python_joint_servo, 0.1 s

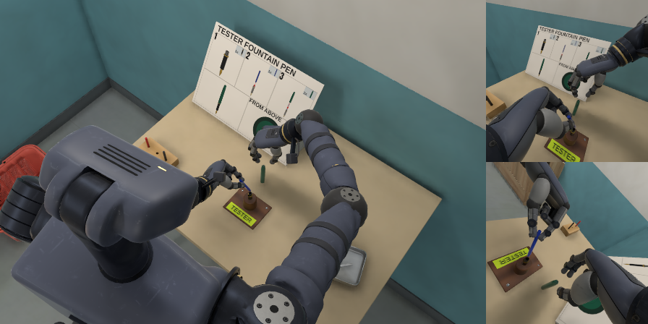R joints 69 10 -91 45 116 -60 -78, 589 5 132, 0 0 -100, -17 99 0, 26, tips 15 26 125, 24 67 126, 6 67 125, -10 40 66, -21 39 59. L joints 23 32 -67 116 -15 -67 125, 478 31 153, 36 -59 -72, -85 -52 0, 0, tips 15 -37 124, 16 -55 125, 6 -45 63, -10 -42 56, -22 -42 51. Torso joints 860. Base. Camera -85 -262 1274, 47 24 -85, 45 -89 0
right.servo_j([1.206, 0.169, -1.582, 0.794, 2.026, -1.040, -1.364])
right.gripper.move(0.026)
right.move_thumb(0.015, 0.026, 0.125)
right.move_index(0.024, 0.067, 0.126)
right.move_middle(0.006, 0.067, 0.125)
right.move_ring(-0.010, 0.040, 0.066)
right.move_little(-0.021, 0.039, 0.059)
left.servo_j([0.406, 0.565, -1.165, 2.021, -0.259, -1.169, 2.182])
left.gripper.move(0.000)
left.move_thumb(0.015, -0.037, 0.124)
left.move_index(0.016, -0.055, 0.125)
left.move_middle(0.006, -0.045, 0.063)
left.move_ring(-0.010, -0.042, 0.056)
left.move_little(-0.022, -0.042, 0.051)
torso.move(0.860)
base.move(0.000, 0.000, 0.000)

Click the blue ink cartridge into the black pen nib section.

right.servo_j([1.193, 0.163, -1.578, 0.776, 2.022, -1.038, -1.382])
right.move_ring(-0.010, 0.040, 0.065)
right.move_little(-0.022, 0.039, 0.059)
left.servo_j([0.405, 0.566, -1.165, 2.021, -0.259, -1.167, 2.182])
left.move_thumb(0.016, -0.048, 0.121)
left.move_index(0.018, -0.045, 0.122)
left.move_ring(-0.011, -0.042, 0.056)
